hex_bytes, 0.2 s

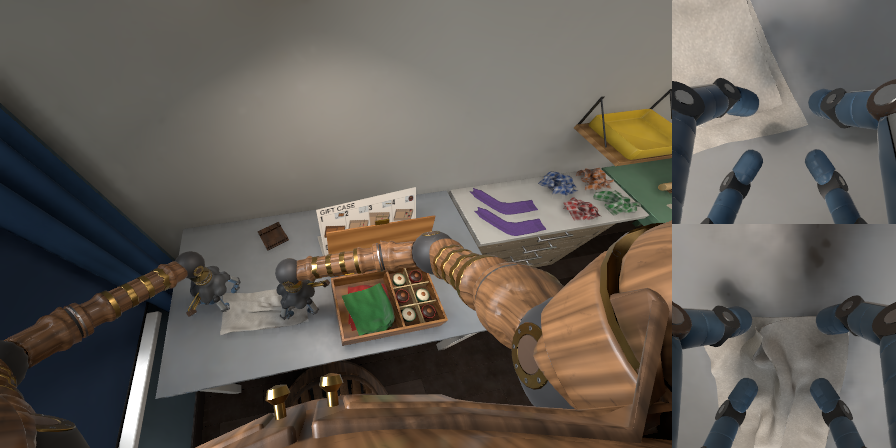R -139 1020 325, 0 100 0, -57 0 -82, 80, tips 0 -50 179, 49 0 179, 0 50 179, -50 0 179. L -445 1021 350, 0 100 0, -86 0 -52, 65, tips 0 42 179, 42 0 179, 0 -42 179, -42 0 179. Base. Camera 1076, 0 83 56, 100 0 0

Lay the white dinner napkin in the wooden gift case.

81B8C27FB80080080097280080080080080080080080080080080080080E7AB7F580280099CAB2800800800800800800800800800800800800800800800
